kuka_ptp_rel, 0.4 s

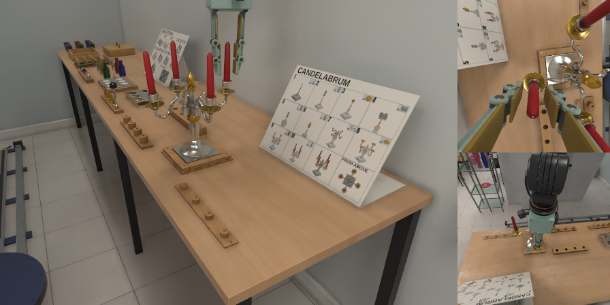R joints 18 53 72 0 58 87, 928 -291 281, -4 1 -100, -97 25 4, 44. Torso joints 220. Base. Camera 420 -1202 507, 43 78 -45, 87 -49 -2

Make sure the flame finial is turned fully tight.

PTP_REL {A1 -2.76, A2 -3.55, A3 3.52, A4 0.23, A5 -0.45, A6 2.17}
